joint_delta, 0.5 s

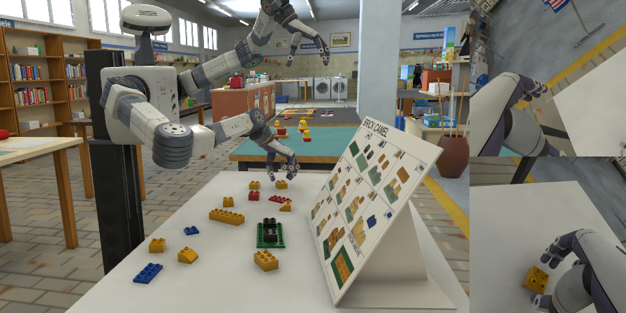R joints 64 38 -75 109 47 -66 42, 550 -67 40, 0 1 -100, 87 49 1, 42, tips 15 18 124, 24 75 125, 7 75 125, -10 41 66, -21 39 60. L joints 112 8 -73 66 70 -97 54, 629 -11 408, 0 0 -100, -100 0 0, 96, tips 15 12 123, 21 -106 124, 4 -106 125, -13 -107 122, -28 -104 102. Torso joints 587. Base. Camera 715 -1287 383, -25 94 -22, 97 25 -4

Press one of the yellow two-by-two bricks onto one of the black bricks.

R482500494492481517500484t500507500i500490500m500491500r500500500l500500500 B500500500
